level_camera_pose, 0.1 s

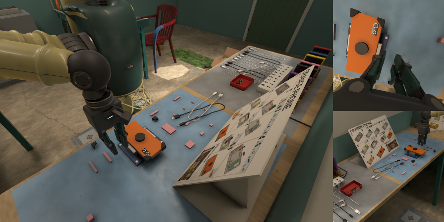R -156 402 308, 5 100 -5, -71 0 -70, 24. Base. Camera 480, -1 67 74, 100 1 0
R461601327505600495429500430024 B500500500

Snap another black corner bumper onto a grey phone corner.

R451602331512598487429499430024
